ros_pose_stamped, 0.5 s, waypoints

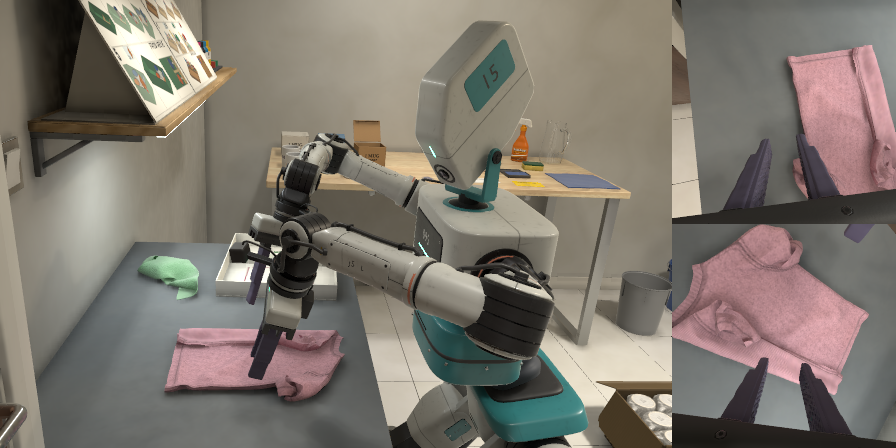R 474 20 101, 27 16 -95, 90 31 31, 42. L 477 244 101, 27 -22 -94, -4 -98 21, 34. Base. Camera 451 1064 632, -10 -94 -33, -99 9 5
right_pose: {position: {x: 0.4737, y: 0.0198, z: 0.1012}, orientation: {x: 0.570, y: 0.806, z: 0.146, w: 0.067}}
right_gripper: {position: 0.0424}
left_pose: {position: {x: 0.4768, y: 0.2436, z: 0.1008}, orientation: {x: 0.985, y: -0.006, z: 0.136, w: 0.109}}
left_gripper: {position: 0.0342}
base: {forward: 0.0000, left: 0.0000, turn_left: 0.000}

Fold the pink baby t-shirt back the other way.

right_pose: {position: {x: 0.4144, y: 0.0605, z: 0.0936}, orientation: {x: 0.780, y: 0.606, z: 0.158, w: 0.014}}
left_pose: {position: {x: 0.5613, y: 0.2291, z: 0.0928}, orientation: {x: 0.985, y: 0.002, z: 0.148, w: 0.092}}
base: {forward: -0.0001, left: 0.0000, turn_left: 0.000}
